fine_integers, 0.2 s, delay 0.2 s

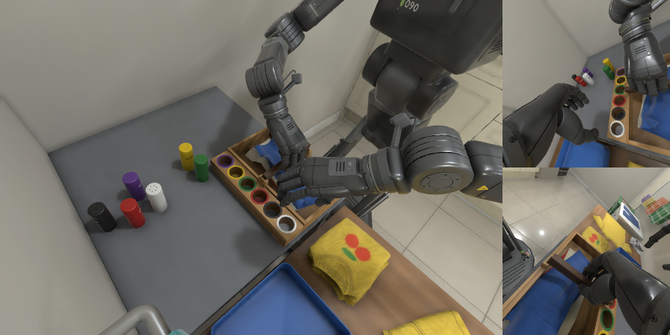R 414 28 85, 0 0 -100, -23 97 0, 9, tips 16 37 123, 21 60 125, 5 61 124, -12 60 122, -28 60 110. L 510 180 192, 12 -12 -98, -69 70 -17, 55, tips 15 -12 124, 21 -82 125, 4 -82 125, -13 -83 122, -27 -85 109. Base. Camera 764 342 608, -37 -50 -78, -86 51 8
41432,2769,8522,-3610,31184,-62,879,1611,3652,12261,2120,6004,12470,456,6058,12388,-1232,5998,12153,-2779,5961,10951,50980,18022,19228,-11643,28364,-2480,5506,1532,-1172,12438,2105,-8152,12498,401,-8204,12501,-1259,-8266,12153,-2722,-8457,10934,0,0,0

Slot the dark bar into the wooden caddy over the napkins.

41424,2768,7661,-3609,31186,-88,0,1645,5298,11603,2045,4777,12013,425,5748,12282,-1183,5784,12080,-2782,5947,10949,51000,18016,19213,-11644,28367,-2478,5552,1458,-1210,12437,2099,-8130,12499,404,-8223,12505,-1276,-8229,12156,-2721,-8452,10937,13,2,2
